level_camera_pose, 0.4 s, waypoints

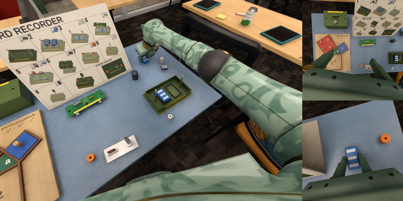R -40 447 575, -25 90 36, 81 0 58, 36. L -382 105 110, -13 94 31, 93 0 37, 110. Base. Camera 468, 0 84 54, 100 0 0
R490612394475590536581500558036 L404526277487594531593500537110 B500500500

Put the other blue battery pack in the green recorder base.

R490601393475590536581500558024 L404526278487594531593500537110
